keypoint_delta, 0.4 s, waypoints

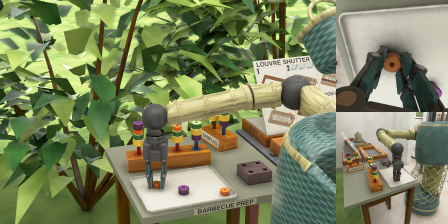R -49 862 1642, 0 100 0, 100 0 -5, 27. Camera 891, 0 35 94, 100 1 0

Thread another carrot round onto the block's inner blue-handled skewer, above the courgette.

R500500500505500500496501501
